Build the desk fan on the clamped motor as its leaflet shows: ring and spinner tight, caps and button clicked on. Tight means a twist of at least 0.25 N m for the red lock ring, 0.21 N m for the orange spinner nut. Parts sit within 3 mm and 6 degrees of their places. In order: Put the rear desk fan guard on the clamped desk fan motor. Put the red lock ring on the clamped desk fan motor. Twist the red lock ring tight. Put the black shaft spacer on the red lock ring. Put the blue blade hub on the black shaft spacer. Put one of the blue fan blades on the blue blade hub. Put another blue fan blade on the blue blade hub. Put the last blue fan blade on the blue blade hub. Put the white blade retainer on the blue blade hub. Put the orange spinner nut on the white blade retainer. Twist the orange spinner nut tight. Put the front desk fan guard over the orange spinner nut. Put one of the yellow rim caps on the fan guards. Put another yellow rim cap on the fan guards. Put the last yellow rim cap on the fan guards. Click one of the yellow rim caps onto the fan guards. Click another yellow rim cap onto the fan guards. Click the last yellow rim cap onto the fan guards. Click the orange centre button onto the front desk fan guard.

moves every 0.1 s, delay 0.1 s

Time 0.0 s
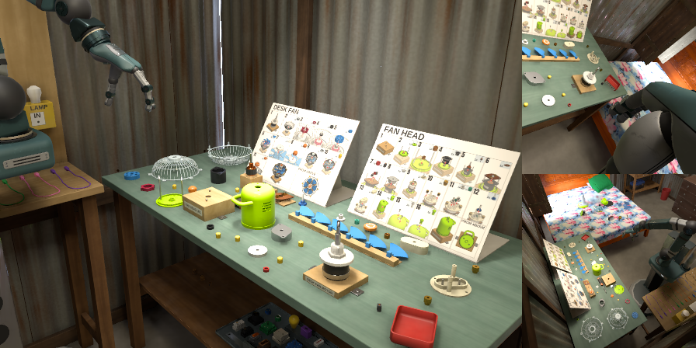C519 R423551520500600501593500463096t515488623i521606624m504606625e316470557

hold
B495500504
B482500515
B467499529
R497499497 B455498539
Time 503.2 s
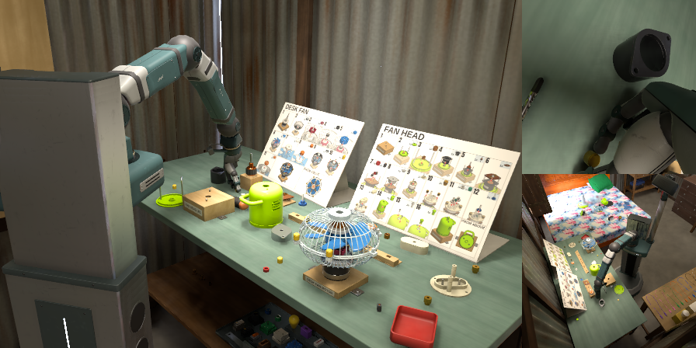C519 R478651639531588464476544587015t518509625i520539615m505540564e446529578

Rt500505500
Rt500505500
hold
hold
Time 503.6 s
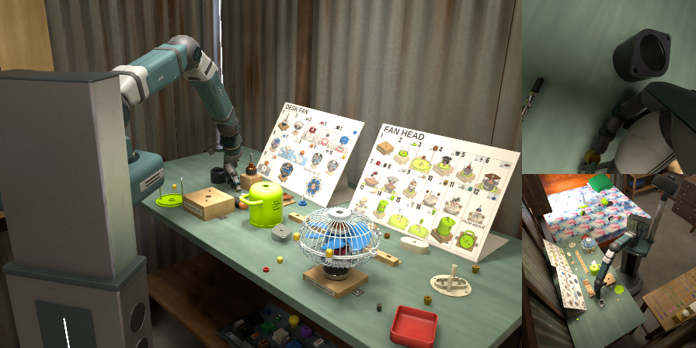C519 R478651639531588464476544587010t518515625i520540615m505540564e446529578

Rt501503500
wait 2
R500498500
R500494500
R500484499
R501473498500501500500
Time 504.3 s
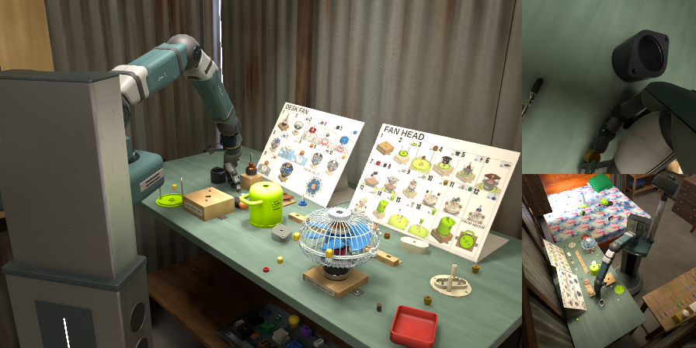C519 R478649639531588464476544587010t518515625i520540615m505540564e446526577

R504458497500502500500
R506448495500502500500
R510443491500503500500
R515444485500505500500
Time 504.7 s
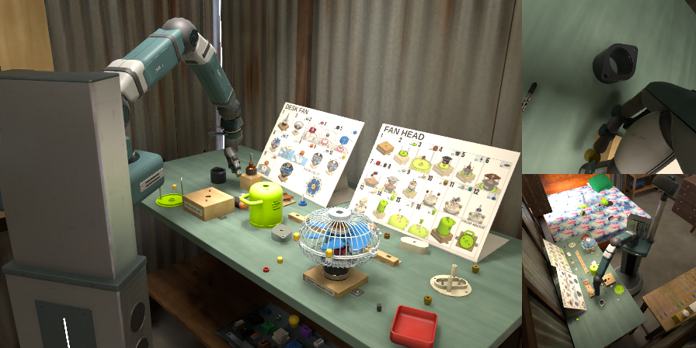C519 R480630638531588464478543588010t518515625i520540615m505540564e445511570

R522449478500507500500
R529456470500509500500
R534464463500510500500
R537471458500511500500
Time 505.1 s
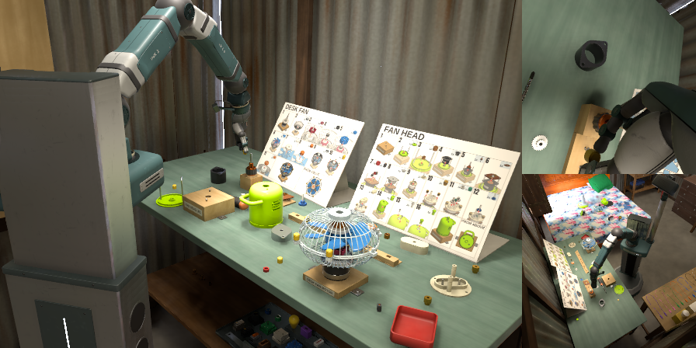C519 R490609627526589462489542590010t518516625i520540615m505540564e446497558

R539477454500512500500
R539482451500513500500
R539487448500514500500
R538490446500514500500
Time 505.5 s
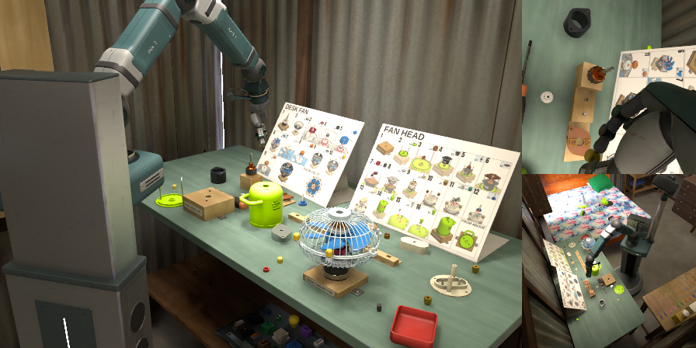C519 R505600606519589458506541591010t518516625i520540615m505540564e450489545

R536492445500514500500
R536494444500514500500
R536496443500514500500
R535498442500515500500
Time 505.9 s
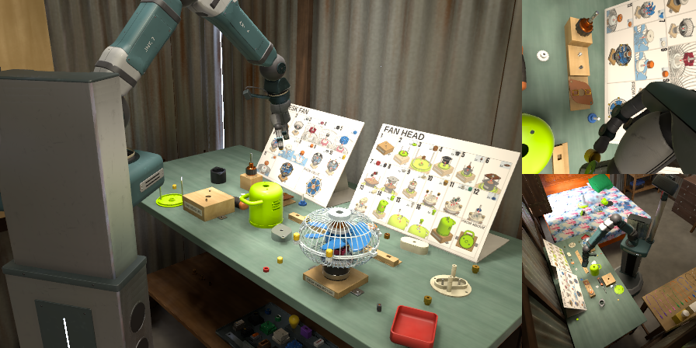C519 R520596583510589456525541588010t518516625i520540615m505540564e454486535

R534499441500515500500
R534499441500515499500
R533499441500515499500
R533499440500515499500
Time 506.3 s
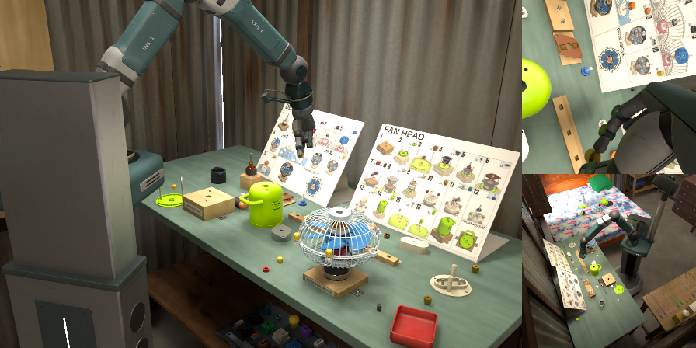C519 R533596558500589455544540580010t518516625i520540615m505540564e459485525

R532500439500514499500
R531500439500514499500
R529501438500514500500
R528502437500514500500
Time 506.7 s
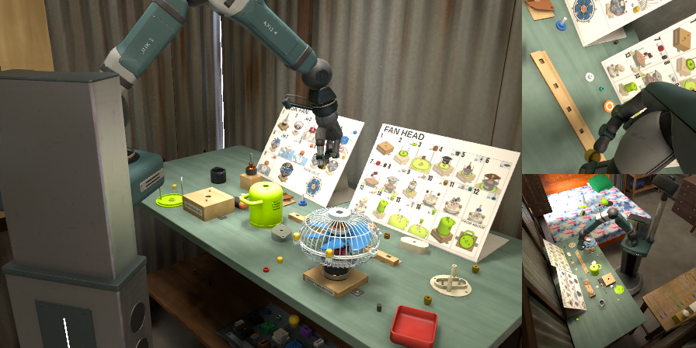C519 R546596533490590457561539569010t518516625i520540615m505540564e465488515

R527502437500514499500
R525503437500513499500
R522506437500513499500
R520509437500513499500
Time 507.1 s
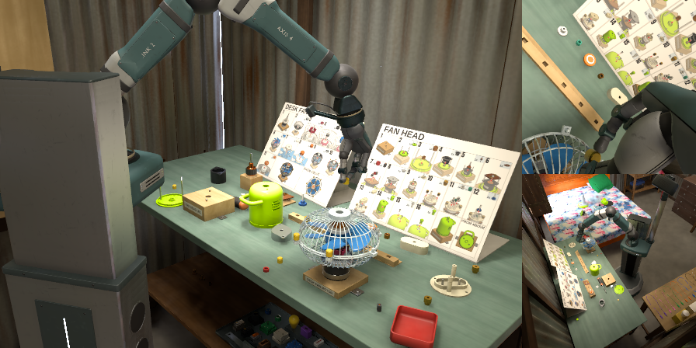C519 R556597506482590460574539554010t518516625i520540615m505540564e472492505

R517515439500512499500
R513520443500511499500
R510526454500508499500
R507529467500506499500
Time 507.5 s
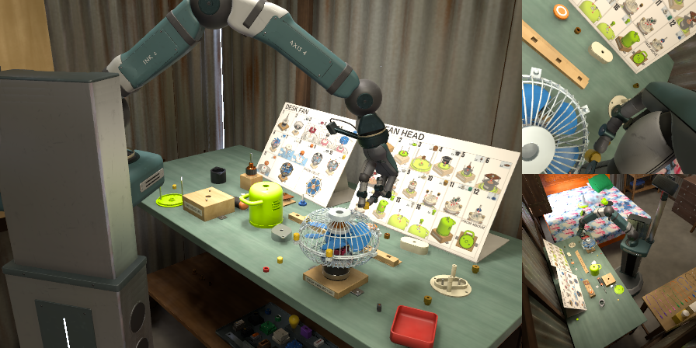C519 R562604482476590464583538540010t518516625i520540615m505540564e478500494

R503527480
R501522490500501499500
R500514496500501499500
R500507498
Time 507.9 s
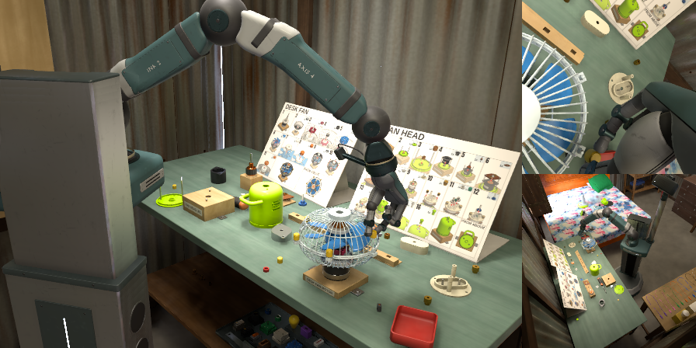C519 R563614474475590465585538537009t518516625i520540615m505540564e482506491

R500503499
R500501500
hold
hold
R501504500
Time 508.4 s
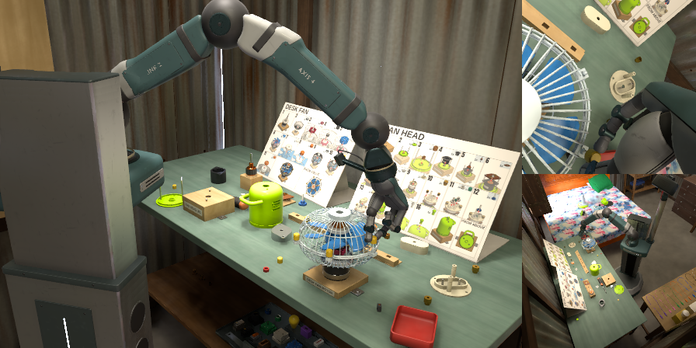C519 R563615474475590466585538536009t518516625i520540615m505540564e482506491

R501507500
R501507500
R500505500
R500504500
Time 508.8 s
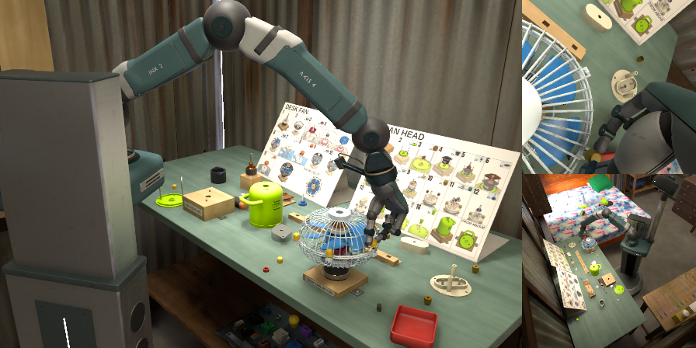C519 R564618474475590466585538536009t518516625i520540615m505540564e483508491

R500503500
hold
R500501501
R500501501
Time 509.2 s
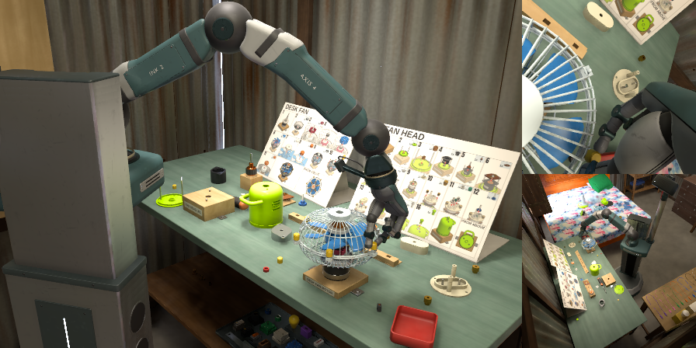C519 R564619474475590466585538536010t518516625i520540615m505540564e484508491

hold
R500501499
hold
hold
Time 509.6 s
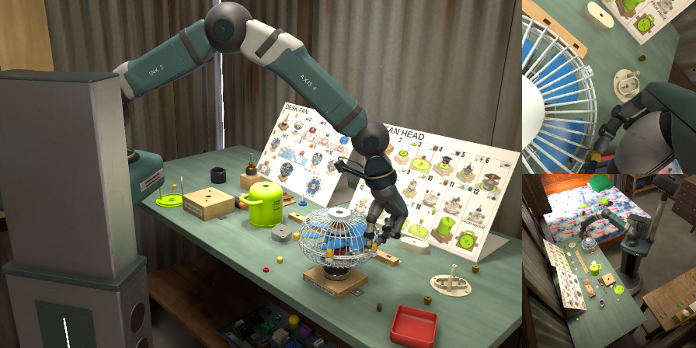C519 R564620474475590466585538536009t518516625i520540615m505540564e484509491

R501500500
R500501500
R500502500
R500502500
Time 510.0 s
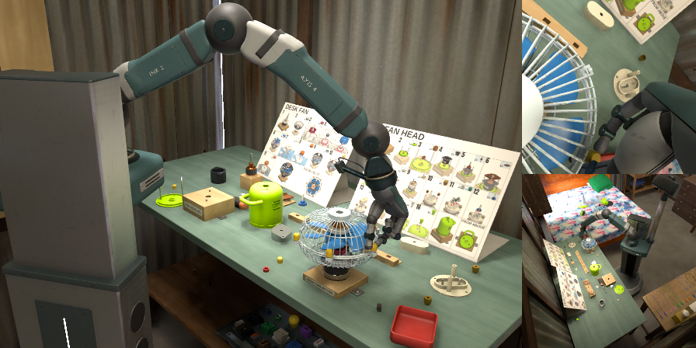C519 R564620474475590466585538536010t518516625i520540615m505540564e484509491

R500502500
hold
hold
hold
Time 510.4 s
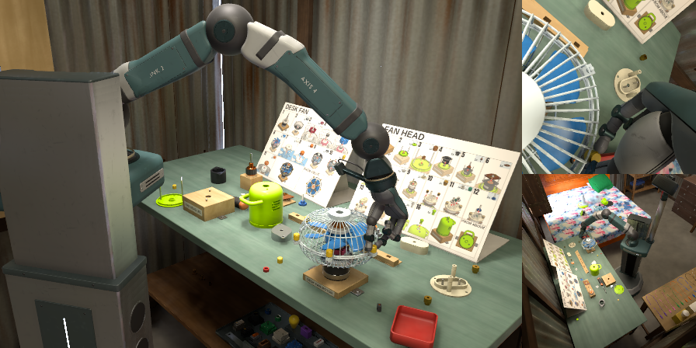C519 R564621474475590466585538536010t518516625i520540615m505540564e484509491

Rt503493500
hold
Rt503493500
Rt501494499i500501500
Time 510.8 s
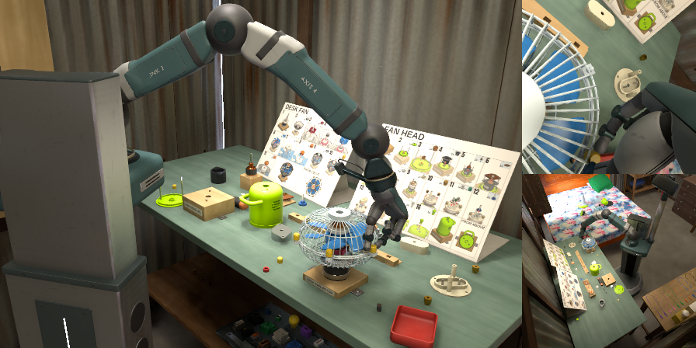C519 R564621474475590466585538536015t521510625i520540615m505540564e484509491

Rt499494499
Rt499495500
Rt500497500
Rt501500500
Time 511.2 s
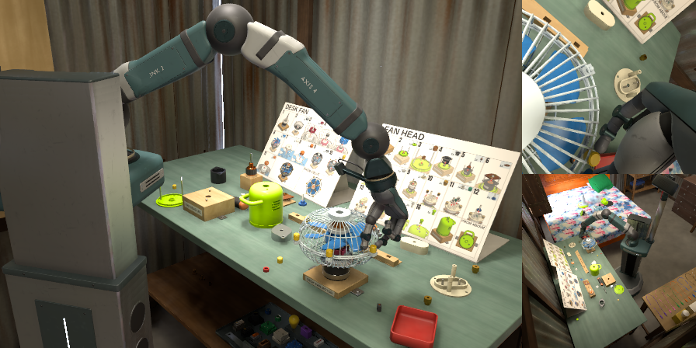C519 R564621474475590466585538536022t521503624i520541615m505540564e484509491

Rt499501500
hold
Rt498501500
hold
Rt500502500
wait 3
R500499501
R500496501
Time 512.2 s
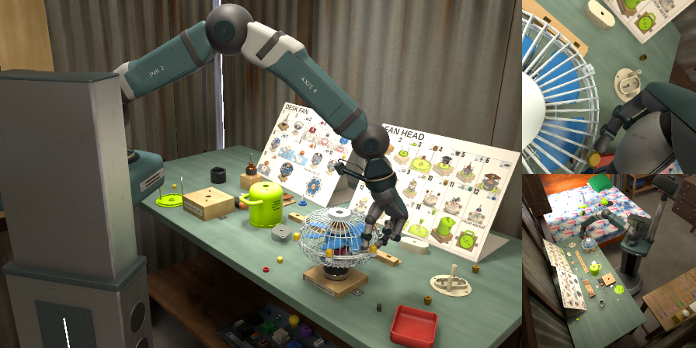C519 R564621474475590466585538536019t519506624i520541615m505540564e484509491

R500488503500498500500
R500478506499496500500
R498468516499492502500
R496462528498487503500
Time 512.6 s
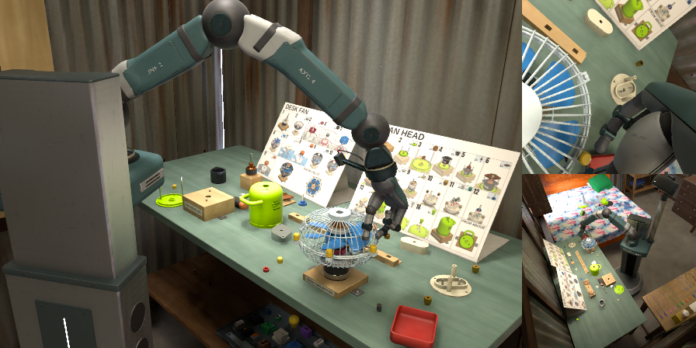C519 R564612477476590463582539541019t519506624i520541615m505540564e481504493

R492466542497482504500
R488474554497478504500
R485483561497476504500
R482489564497476504500
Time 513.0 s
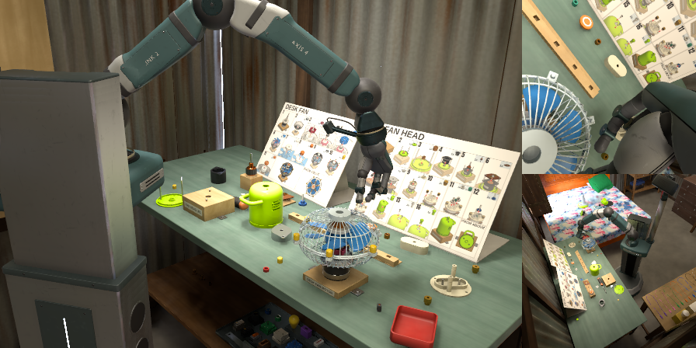C519 R560600498486587453564545563019t519506624i520541615m505540564e475496504

R478493565497475504500
R475496565497475504500
R472498563497475504500
R469499562497474504500
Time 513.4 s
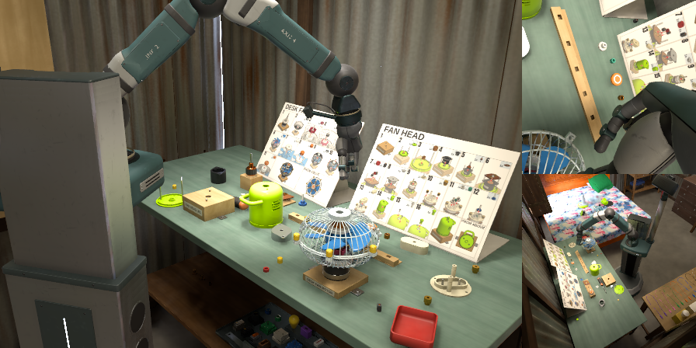C519 R550597525501584446534551579019t519506624i520541615m505540564e470491515

R466500561497474504500
R464500560497474503500
R463500557497474503500
R461501556497474503500
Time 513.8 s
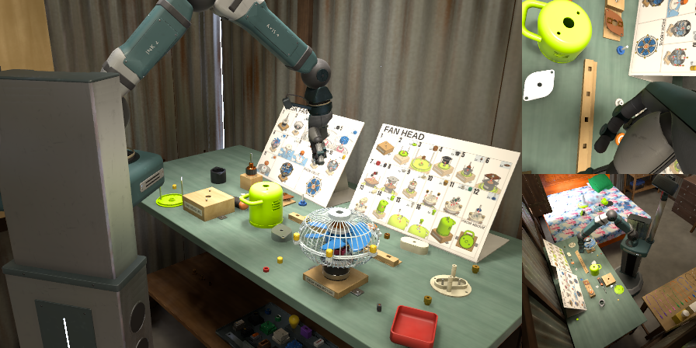C519 R536597551519582445498556583019t519506624i520541615m505540564e463488526

R459502554497474503500
R457501552497473503500
R455501550497473502500
R454501548497473502500
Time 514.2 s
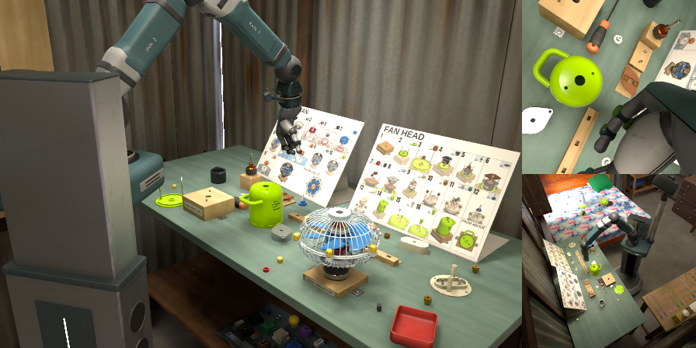C519 R519597574537580453464559572019t519506624i520541615m505540564e455487536

R453502546497473503500
R452502545496473502500
R452502543497473502500
R451502541497473502500
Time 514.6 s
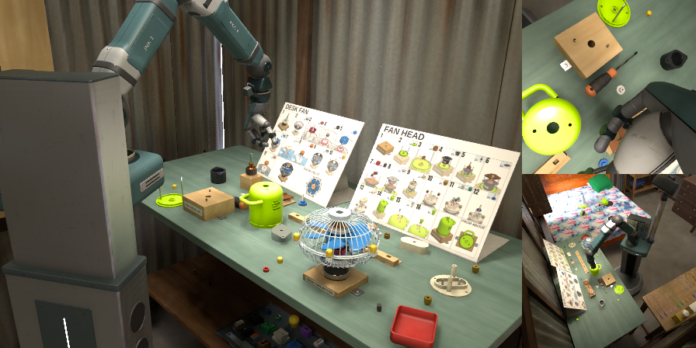C519 R499597594551580467437560549019t519506624i520541615m505540564e446487544

R451503539497473502500
R451503538497474502500
R450504536497474502500
R449505533497474502500
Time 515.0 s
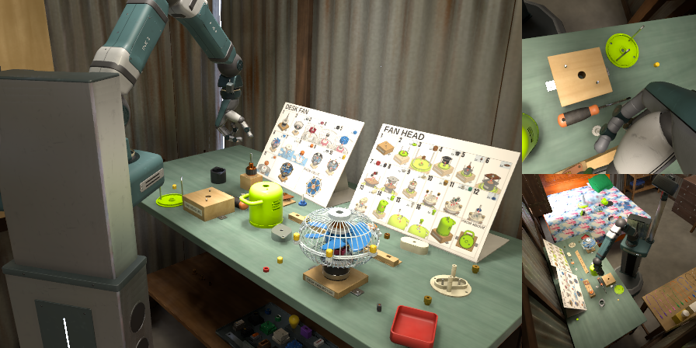C519 R477599611558580486422560517019t519506624i520541615m505540564e437488553

R449506531497474502500
R449507529497475502500
R449509528497475502500
R449511526497475502500
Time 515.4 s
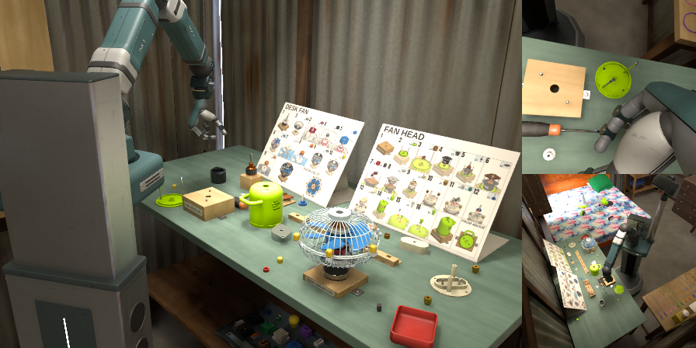C519 R454602625558581505420558482019t519506624i520541615m505540564e428492561

R449515523497475502500
R450519520496476502500
R453524518497477502500
R456531515497478502500
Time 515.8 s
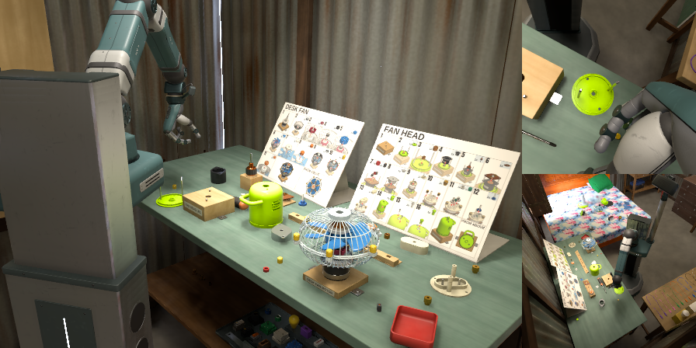C519 R432610635551584520431554451019t519506624i520541615m505540564e418500570

R465539510497480502500
R474544507497483502500
R484544504497486502500
R491540501498489502500
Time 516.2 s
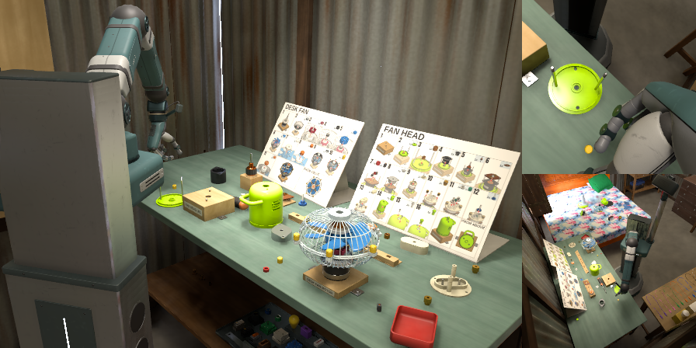C519 R419628639542586528445549432019t519506624i520541615m505540564e411513579

R496532500499492501500
R498522500499495501500
R499513500
R500506500500499500500
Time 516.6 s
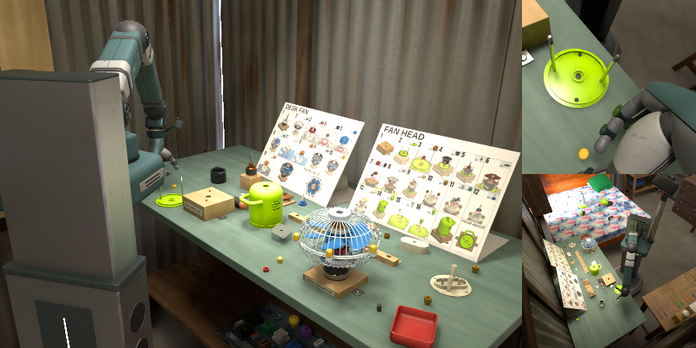C519 R417639639538588529450546427019t519506624i520541615m505540564e410520582

R500502500
hold
hold
R501506500t500501500
R502514499
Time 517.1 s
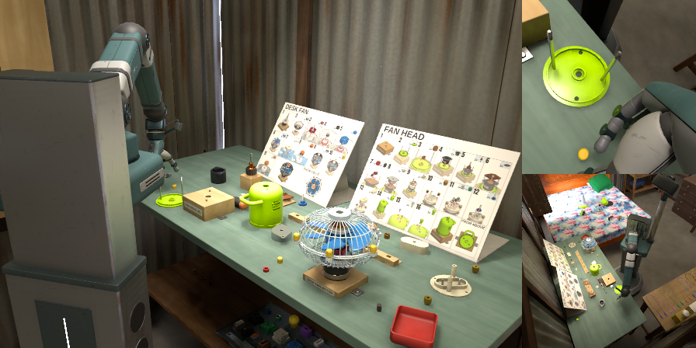C519 R417640639538588530450546427019t519506624i520541615m505540564e410520583

R502520499
R501522500
R501519500
R501514500
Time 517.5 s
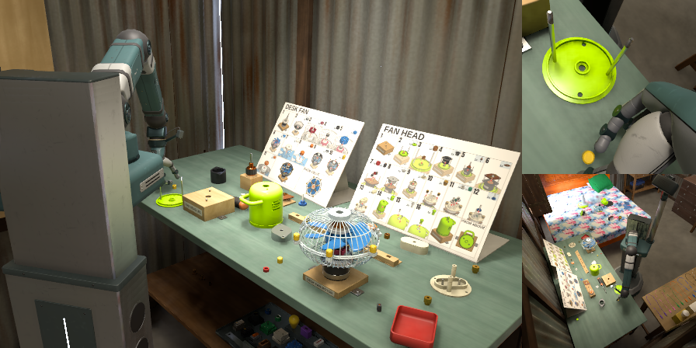C519 R418649639538588529450546427019t520507624i520541615m505540564e411527585

R501508501
R501503501
hold
hold
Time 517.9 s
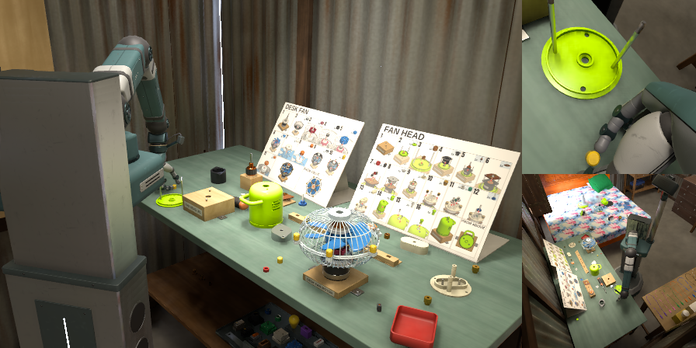C519 R418652640538588530450546427019t520507624i520541615m505540564e411529586

Rt498506500
hold
Rt498506500
Rt499504500
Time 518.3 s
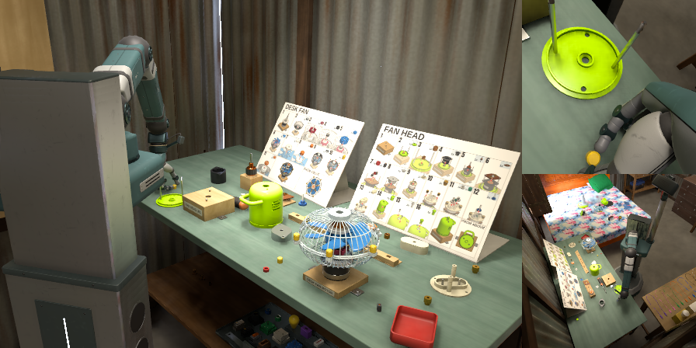C519 R418652640538588530450546427013t518513624i520541615m505540564e411529586

Rt500504500
Rt500504500
hold
hold
Rt501503500i500499500
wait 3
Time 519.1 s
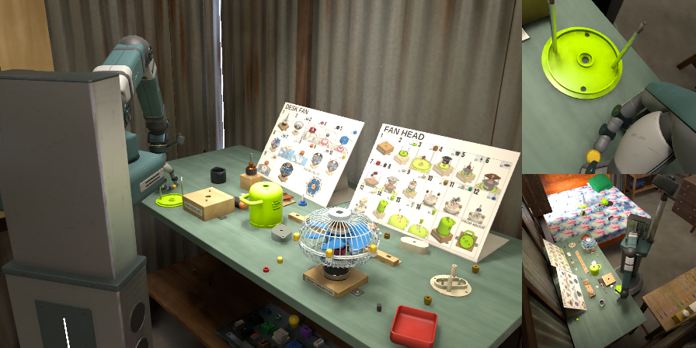C519 R418651640538588530450546427009t518516625i521541616m505540564e411529586

R501498500
R501494500
R502484500500501500500
R505472499500503500500
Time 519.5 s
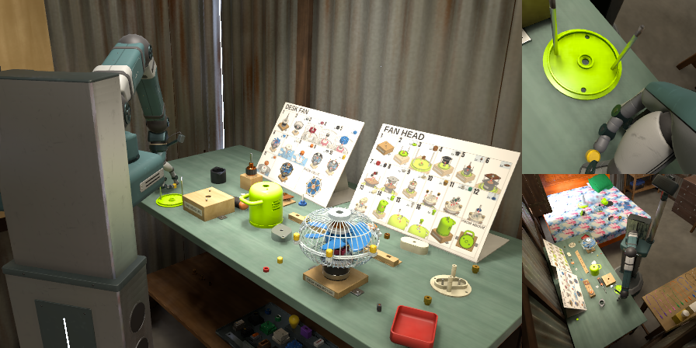C519 R418648640538588530450547427009t518516625i521541616m505540564e411526585

R511459497500505499500
R519452494500508499500
R530454490500511499500
R539461487499513499500
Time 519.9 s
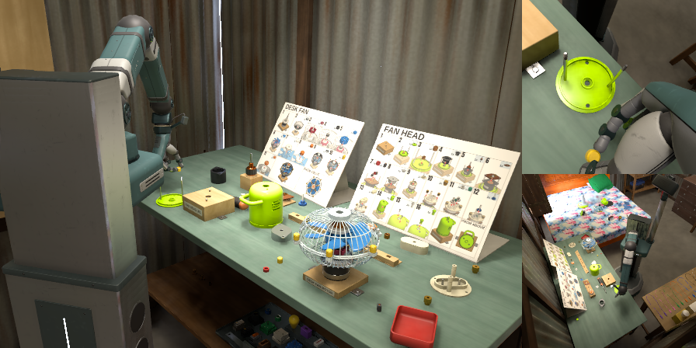C519 R427629637542587526442548434009t518516625i521541616m505540564e416512578

R546470483499515499500
R551478480499516499500
R553484477499517499500
R552488474499518499500
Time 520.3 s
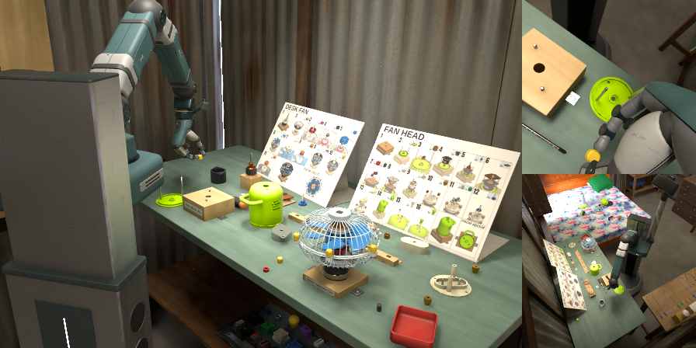C519 R449619627548587514429548448009t518516625i521541616m505540564e428503571

R551490472499518499500
R550492471500518499500
R550494469500518499500
R549495468499518499500
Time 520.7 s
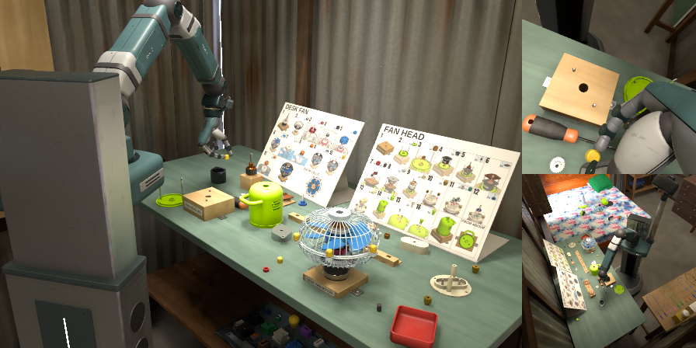C519 R473615614551586500418549469009t518516625i521541616m505540564e440499564

R549496467499519499500
R548497466499519499500
R547497464499519499500
R547498463499519499500
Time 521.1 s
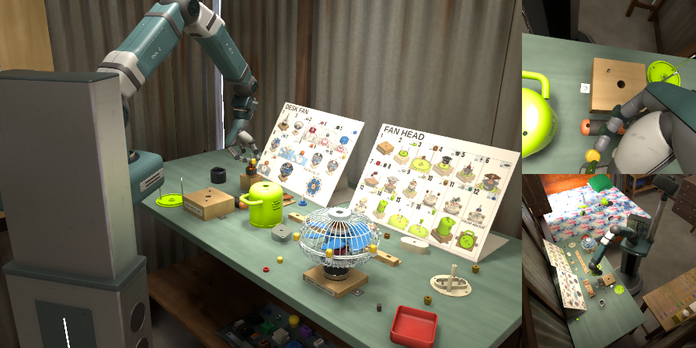C519 R495613597550585485413549493009t518516625i521541616m505540564e452499556

R546499463499518499500
R546499462499518499500
R545499461499518499500
R545499460499519499500
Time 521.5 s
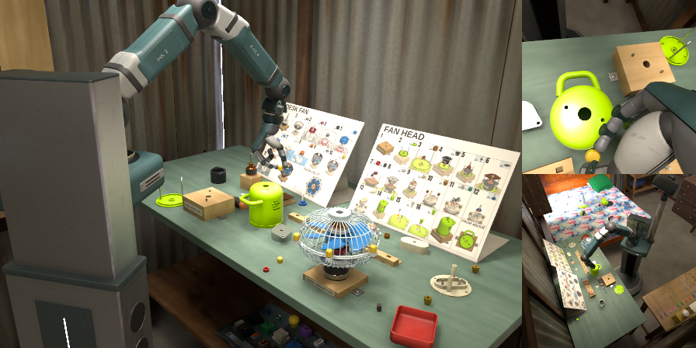C519 R515613579544585470415550517009t518516625i521541616m505540564e464501547

R544500459499519499500
R543500457499518499500
R542500455499518499500
R540500454499518499500
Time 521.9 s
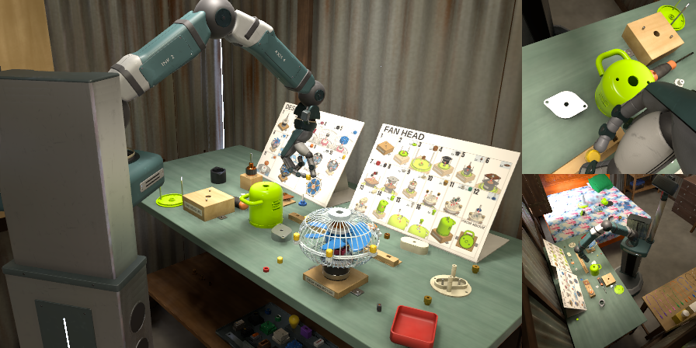C519 R534613558534584458423551539009t518516625i521541616m505540564e475506537

R539500454499517499500
R538500452499517499500
R536501450499517500500
R534501449499516500500
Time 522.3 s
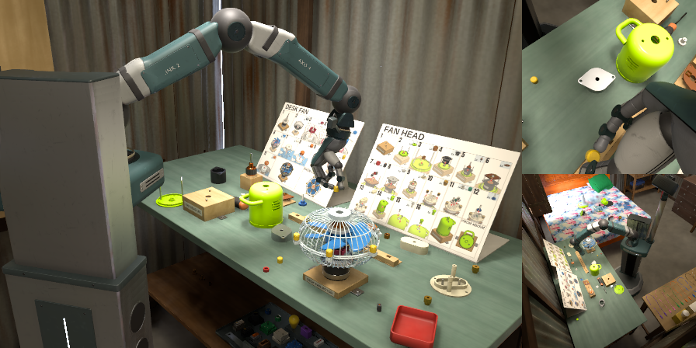C519 R551613535522583449436552557009t518516625i521541616m505540564e485514525

R531501448499516499500
R528502448499516499500
R524503452499514499500
R520505458499512500500
